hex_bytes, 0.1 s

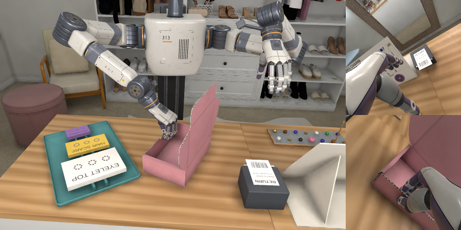R -9 573 813, 0 100 0, 96 0 -29, 0, tips 16 40 124, 21 52 126, 4 50 125, -13 48 120, -27 48 109. L 315 325 767, 0 100 0, -8 0 100, 96, tips 15 12 123, 21 -106 124, 4 -106 125, -13 -107 122, -28 -104 102. Base. Camera 629, 1 51 86, 100 -2 0

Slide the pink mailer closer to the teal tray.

7827F67F67FC7FC70AFFF800800800800800800800800800800800800800800800800800800800800800000800800800800800800800800800800800800800800800800800800
